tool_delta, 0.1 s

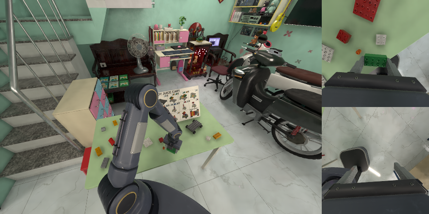R 502 489 -32, -1 100 1, 87 1 -50, 110. L 74 721 353, 0 100 0, 88 1 -47, 63. Base. Camera 1505, 0 68 74, 100 0 0

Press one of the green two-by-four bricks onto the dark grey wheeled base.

R500501500500500500500 L540548491500500521488 B500500500
